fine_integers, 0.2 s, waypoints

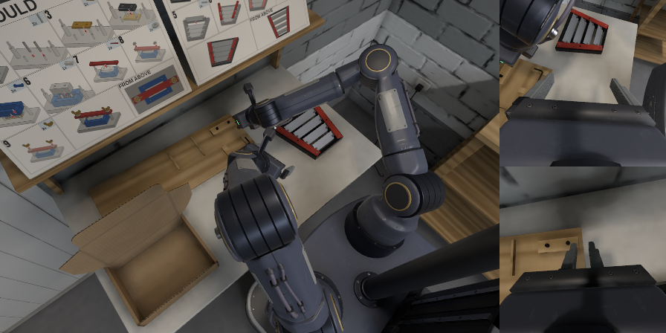R 632 -158 884, 64 -12 -76, -18 -98 1, 22. L 399 -74 977, 9 -70 -71, -99 -12 0, 110. Base. Camera 146 322 1755, 32 -36 -88, -70 -71 4
63200,-15849,88428,28717,-2560,10626,2174,39945,-7385,97718,18819,-16619,7772,11000,0,0,0

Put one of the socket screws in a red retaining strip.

65422,-11270,87956,28659,-2752,10693,2174,39959,-7341,97742,18811,-16615,7780,11000,4,-9,-2
